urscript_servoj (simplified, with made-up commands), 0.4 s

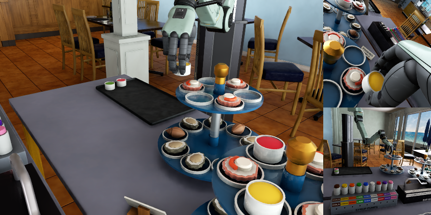R joints 34 34 89 4 -86 -6, 668 -355 289, 0 0 -100, 89 -45 0, 44, tips 20 23 148, 31 86 150, 8 86 150, -13 51 68. Torso joints 789. Base. Camera 1436 -491 517, -90 9 -43, 10 100 1
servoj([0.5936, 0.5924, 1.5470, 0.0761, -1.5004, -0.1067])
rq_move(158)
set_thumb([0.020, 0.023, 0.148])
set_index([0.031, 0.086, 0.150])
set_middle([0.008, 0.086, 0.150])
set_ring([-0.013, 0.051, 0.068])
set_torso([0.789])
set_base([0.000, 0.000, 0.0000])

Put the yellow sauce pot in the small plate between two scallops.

servoj([0.4865, 0.7175, 1.2716, 0.0263, -1.3361, -0.0457])
rq_move(190)
set_thumb([0.020, 0.035, 0.146])
set_index([0.030, 0.080, 0.149])
set_middle([0.008, 0.080, 0.148])
set_ring([-0.013, 0.050, 0.069])
set_base([0.000, 0.000, -0.0002])
